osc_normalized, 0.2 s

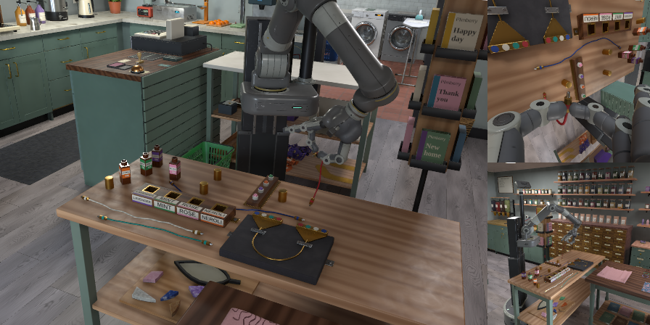R 531 95 236, -35 -41 -84, -54 -65 54, 3, tips 0 -15 159, 30 108 170, 0 11 161, -30 95 176. Base. Camera 1697 -200 746, -90 6 -42, 5 100 5

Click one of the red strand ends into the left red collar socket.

[0.105, 0.074, -0.197, 0.003, -0.002, 0.139, 0.99, 0.000, 0.000, 0.000, 0.000, 0.000, 0.000, 0.000, 0.000, 0.000, 0.000, 0.000, 0.000, 0.000, 0.000, 0.000]
